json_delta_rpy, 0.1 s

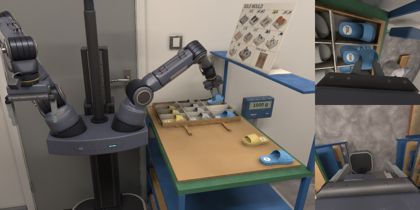R 411 -170 307, 0 0 -100, 0 -100 0, 110. L -237 732 107, 0 37 -93, -5 93 37, 30. Base. Camera 1205 80 642, -92 17 -36, 18 98 0

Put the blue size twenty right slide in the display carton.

{"left": {"position": {"x": 0.2, "y": 2.1, "z": -11.1}, "rotation": {"roll": -3.6, "pitch": 0.0, "yaw": 0.0}, "grip": 0.26}}
